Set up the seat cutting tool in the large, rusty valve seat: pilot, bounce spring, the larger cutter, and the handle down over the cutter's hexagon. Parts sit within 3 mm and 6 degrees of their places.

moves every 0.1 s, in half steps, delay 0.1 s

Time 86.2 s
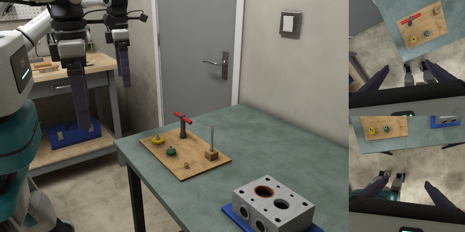C524 R447570402500600500528500404128e417496333 L454576488500600500529500404128e402512542

hold
B500500504
B500500513
B500500527
R500500502 B500500540
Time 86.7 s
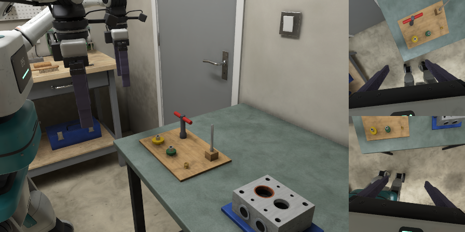C524 R448570405500600500532500405128e421496336 L452576492500600500533500405128e397512544

L498500502 B500500551
R500500502 L498500502 B500500560
B500500568
B500500572
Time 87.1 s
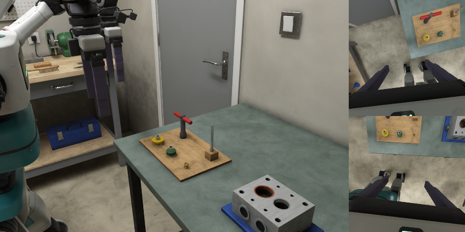C524 R452570422500600500548500412128e437496348 L440576508500600500549500413128e377512549

B500500574
B500500574
B500500572
B500500566
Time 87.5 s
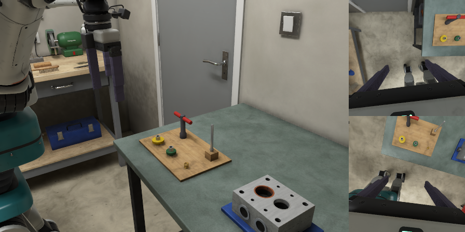C524 R452570443500600500567500426128e454496368 L421576524500600500567500426128e351512550

B500500558
B500500549
B500500538
B500500524
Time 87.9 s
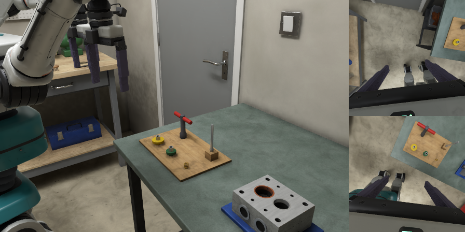C524 R449570457500600500577500437128e463495384 L407577533500600500578500437128e333512547

B500500511
R502500498 L502500500
hold
L502500500
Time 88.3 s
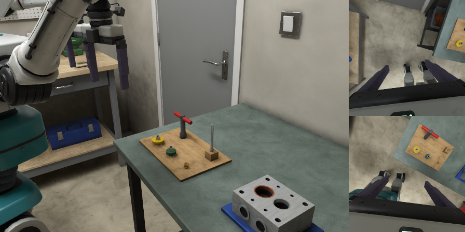C524 R449570459500600500579500438128e464496385 L405576534500600500579500438128e331512547

hold
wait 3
R498500502502504502500
R495502505503508505500
R494502508506512509500e498502492
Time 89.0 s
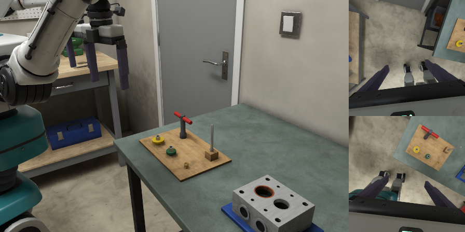C524 R449570459499600501577502437128e464496385 L405576534500600500579500438128e331512547

R492500512508516510500e495500487
R491500514509522512500e496502484
R489500517512526516500e498506482
R489496523515532519500e497508478
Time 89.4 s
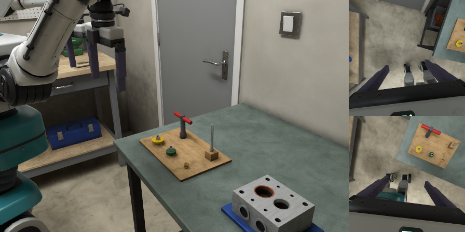C524 R447570461492599507569510428128e464496383 L405576534500600500579500438128e331512547

R490494529515536523500e497510476
R491490533516540527500e496512474
R492484539519546531500e495512470
R498478544520550534500e497514468
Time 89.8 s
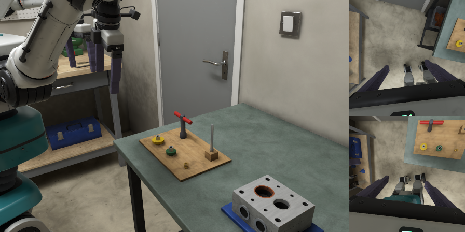C524 R445569467479595522544529415128e463498378 L405577534500600500579500438128e331512547

R504474546521554538500e497518468
R513468550522558542500e496520464
R524460552523560546500e496522464
R538454551524564550500e496526464
